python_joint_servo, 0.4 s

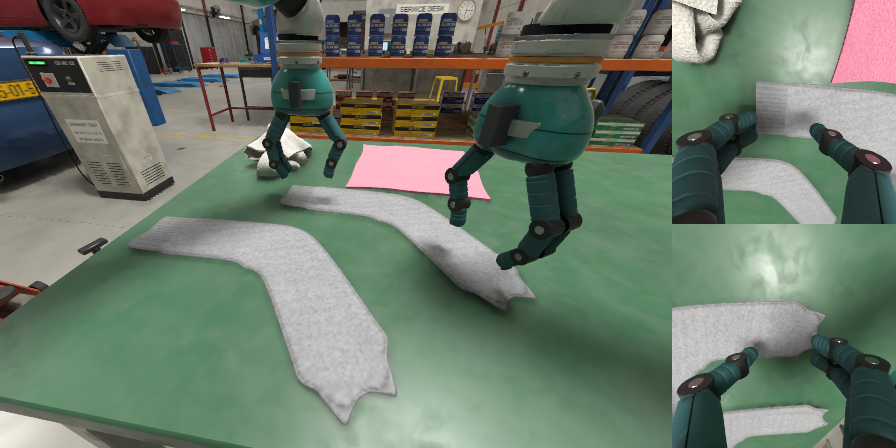R joints 84 49 -77 101 85 -82 -141, 449 -116 879, -1 -1 -100, -85 -52 1, 58, tips 0 -38 146, 12 37 147, -12 37 147. L joints 89 32 -75 53 -92 83 -51, 598 124 878, -1 0 -100, 0 -100 0, 57, tips 0 37 145, 12 -37 146, -12 -37 146. Torso joints 477. Base. Head 9 34. Camera 195 13 1048, 82 12 -57, 15 -99 0
right.servo_j([1.474, 0.848, -1.339, 1.761, 1.476, -1.433, -2.466])
right.gripper.move(0.058)
right.move_thumb(0.000, -0.038, 0.146)
right.move_index(0.012, 0.037, 0.147)
right.move_middle(-0.012, 0.037, 0.147)
left.servo_j([1.553, 0.553, -1.311, 0.925, -1.609, 1.450, -0.887])
left.gripper.move(0.057)
left.move_thumb(0.000, 0.037, 0.145)
left.move_index(0.012, -0.037, 0.146)
left.move_middle(-0.012, -0.037, 0.146)
torso.move(0.477)
base.move(0.000, 0.000, 0.000)
head.move(0.150, 0.601)

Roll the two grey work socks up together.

right.servo_j([1.455, 0.827, -1.350, 1.734, 1.454, -1.416, -2.474])
left.servo_j([1.539, 0.525, -1.317, 0.886, -1.617, 1.430, -0.901])
left.gripper.move(0.058)
left.move_thumb(0.000, 0.038, 0.145)
left.move_index(0.012, -0.038, 0.146)
head.move(0.147, 0.603)
